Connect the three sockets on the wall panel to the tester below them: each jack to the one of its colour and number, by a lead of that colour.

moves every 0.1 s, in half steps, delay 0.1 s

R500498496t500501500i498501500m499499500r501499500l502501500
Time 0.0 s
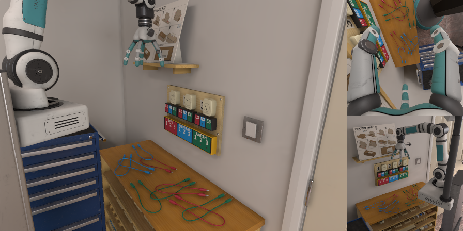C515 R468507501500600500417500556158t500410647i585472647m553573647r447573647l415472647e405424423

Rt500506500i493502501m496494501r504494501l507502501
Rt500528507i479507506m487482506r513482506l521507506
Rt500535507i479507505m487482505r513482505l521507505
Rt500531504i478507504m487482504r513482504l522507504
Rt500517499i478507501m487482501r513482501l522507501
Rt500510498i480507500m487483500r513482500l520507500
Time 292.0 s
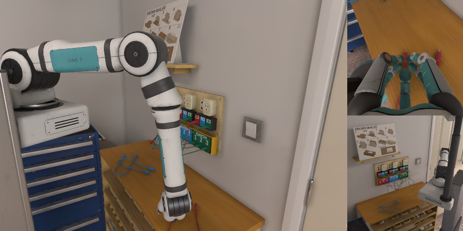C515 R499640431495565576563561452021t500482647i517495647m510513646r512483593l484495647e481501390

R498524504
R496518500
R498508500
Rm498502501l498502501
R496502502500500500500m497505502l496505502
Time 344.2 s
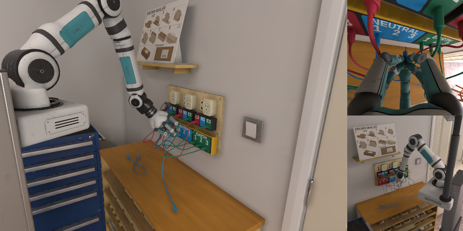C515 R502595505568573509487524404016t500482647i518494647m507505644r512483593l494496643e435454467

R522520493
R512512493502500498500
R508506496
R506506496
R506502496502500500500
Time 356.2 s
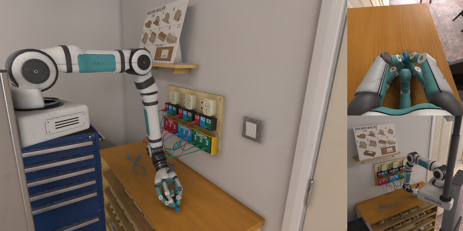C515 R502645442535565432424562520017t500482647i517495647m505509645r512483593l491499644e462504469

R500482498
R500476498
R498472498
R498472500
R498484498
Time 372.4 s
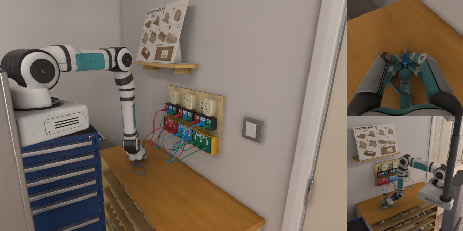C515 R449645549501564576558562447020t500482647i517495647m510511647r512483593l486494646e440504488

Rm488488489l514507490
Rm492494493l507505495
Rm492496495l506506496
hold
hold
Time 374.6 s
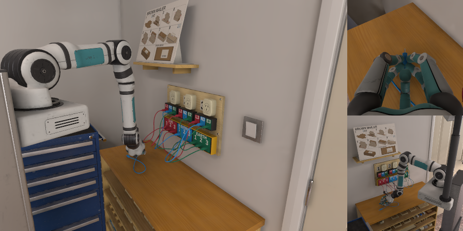C515 R449638549501565576558561447016t500482647i517495647m505507644r512483593l491498644e440496487

R500470494
R497462488498500500500
R497458476494502500500
R494458464490504501500
R491458450488506501500
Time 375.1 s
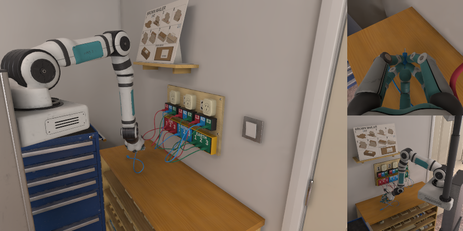C515 R448629545502567574558560444016t500482647i517495647m505507644r512483593l491498644e439488485

R490460438486508501500
R492456428482514501500
R493450420480518501500
R499442418480524499500
R509436419480534497500
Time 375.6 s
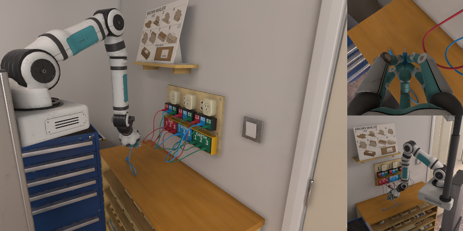C515 R446617527510578562549550429016t500482647i517495647m505507644r512483593l491498644e435469479

R517430425482542497500
R524428432486546499500
R530430436490550503500
R536432440494552504500
R549432443500554504500
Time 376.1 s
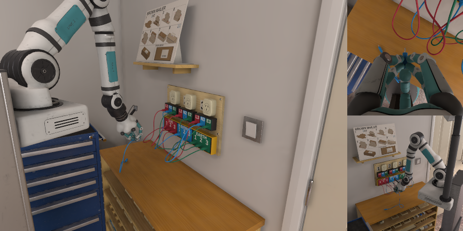C515 R453598507532585542515540409016t500482647i517495647m504507644r512483593l490498644e425447465

R561438448508554501500
R578452461516544493500
R591466476519534485500
R594484490519522483500
R590500504519512485500
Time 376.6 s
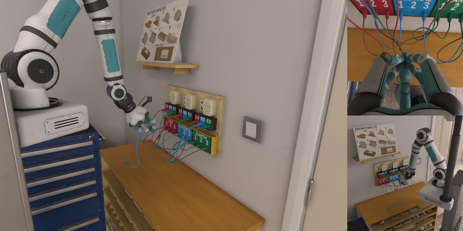C515 R473585497551578536481551416016t500482647i517495647m504507644r512483593l490498644e424438452

R577510513515508487500
R559518518509506491500
R543520519
R531518520502500498500
R529520520
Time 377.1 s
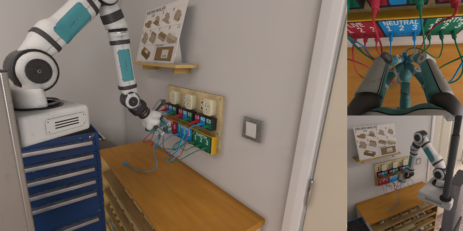C515 R491590503558571540481560422016t500482647i517495647m504507644r512483593l490498644e437447457

R532524524
R532528526
R532528526
R525522520
R519514515
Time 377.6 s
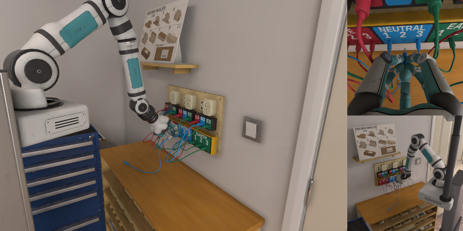C515 R499597510559570540481560422016t500482647i517495647m504507644r512483593l490498644e442454462

R511508509
R506504504
R504500502
hold
hold
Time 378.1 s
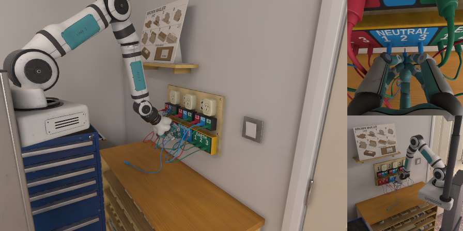C515 R502599512558570540481560422016t500482647i517495647m504507644r512483593l490498644e444458464

hold
R502498500500500502500
R504498502498500504500
R506500504
R508498503
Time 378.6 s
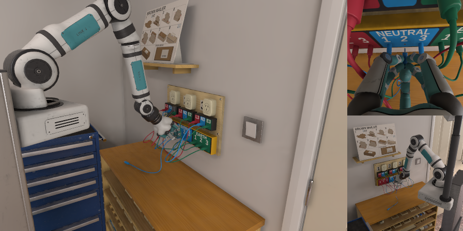C515 R502599513557572540480559422016t500482647i517495647m504507644r512483593l490498644e444458463

R510498503
R510498503
R510498503
R508496503
R506496504
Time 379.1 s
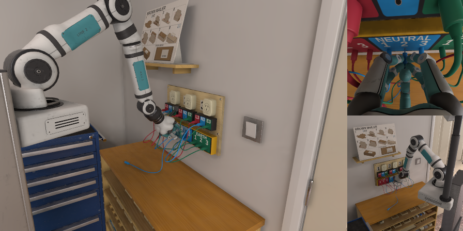C515 R505599515557572540480559422016t500482647i517495647m504507644r512483593l490498644e445458463

R506494502
R506496502
R504496500500500500500
R504498500
hold
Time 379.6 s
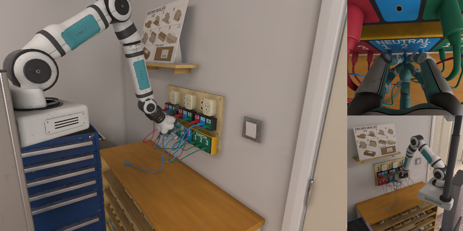C515 R506598515557572539480559422016t500482647i517495647m503509644r512483593l490499644e445458463

hold
hold
R508494503
R516492507
R521490509
R519490509
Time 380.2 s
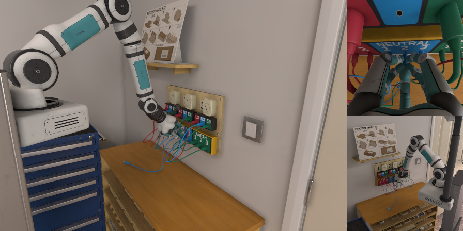C515 R507598516557572539480559422017t500482647i517495647m503510644r512483593l489500644e445458463

R521490513m496490494l510500495
R525490514
R529490516l511497495
R529490516m497488494l511499495
R527492514m497488494l511498495
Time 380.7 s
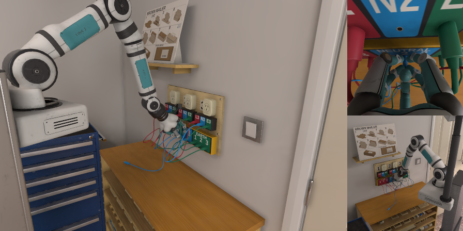C515 R509597517556573539479558421019t500482647i517495647m500514645r512483593l487504645e445458463

R523498513
R512502507
R502504502
R496502498
R494500494
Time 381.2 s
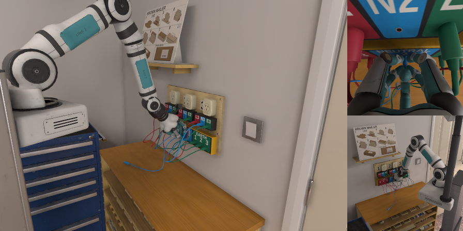C515 R509597517556573539479558421019t500482647i517495647m500514645r512483593l487504644e445459463

R496498496
Rm494492494l509502495
R500496498
Rl508503495
hold
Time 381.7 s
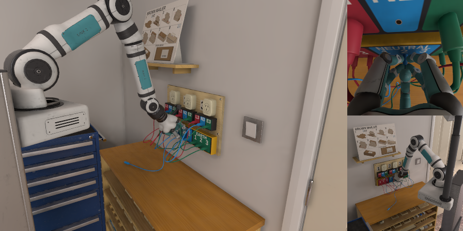C515 R508598516557572539480559422017t500482647i517495647m503510644r512483593l489501644e445458463

Rm504505500l493498500
Rm505507500l491497500
Rm506507500l491497500
Rm506506501l494496501
Rm503500502l500497502
Rm501497502l503498502
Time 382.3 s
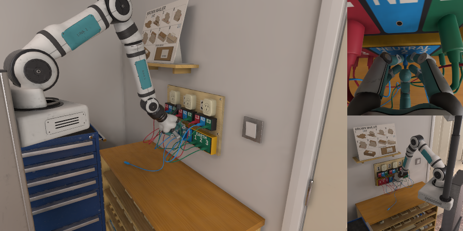C515 R508597517557572540480559422023t500482647i517495647m508517644r512483593l481498644e445458463

Rm500496502
Rl503500501
hold
hold
R496494494m500499500l501499500
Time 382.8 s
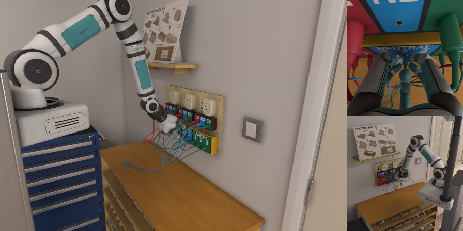C515 R508598516557572540480559422021t500482647i517495647m509514647r512483593l484496647e445458463

R489490491
R483484485
R477480479
R466474470
R460470464
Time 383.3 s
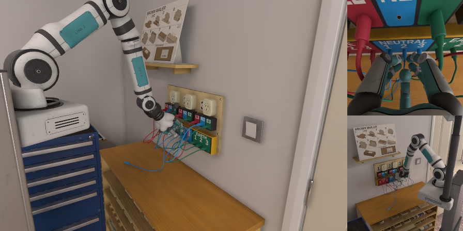C515 R504594513557572540480559422021t500482647i517495647m510513647r512483593l484495647e443455461

R454470463500500502500
R454470463
R451472461
R447474461498496500500
R438480466496484498500
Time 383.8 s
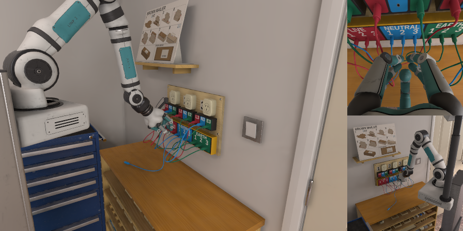C515 R491586503556572540480559422021t500482647i517495647m510513647r512483593l484495647e435445455

R430492474496472498500
R431510492496460498500
R440526508494450498500
R447536517496446500500
R451538521498446502500
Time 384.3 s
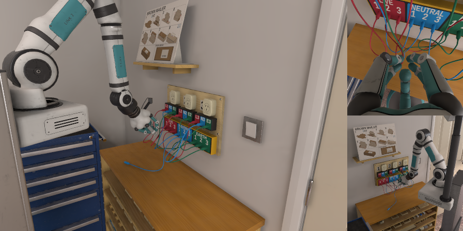C515 R473588501542574553510555417021t500482647i517495647m510513647r512483593l484495647e433442452

R453538523500446504500
R453536521502446504500
R451536521504444504500
R453538521506444506500
R453538523508442505500
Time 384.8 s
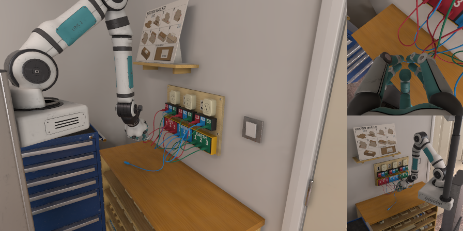C515 R458599508508574567548556433021t500482647i517495647m510513647r512483593l484495647e443450456

R453538523508440503500
R455538523508440501500
R457538523508440499500
R459540521508440499500
R463546518506444498500
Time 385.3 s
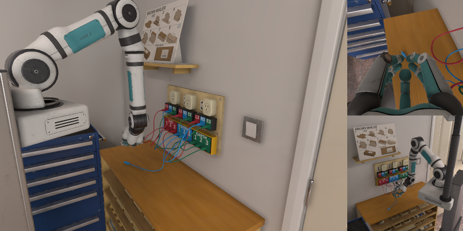C515 R444609514469569566574561472021t500482647i517495647m510513647r512483593l484495647e452464462

R473548516506456498500
R485548511504470498500
R492542504502484500500
R498536502502494500500
R502538502
